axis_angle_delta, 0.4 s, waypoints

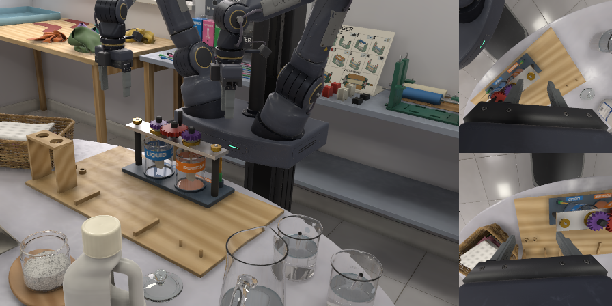R 382 -231 972, 0 0 -100, 1 100 0, 85. L 375 169 1002, 0 0 -100, 71 71 0, 50. Base. Camera 1292 821 1385, -75 -52 -41, -59 81 5

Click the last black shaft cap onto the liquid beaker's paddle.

done
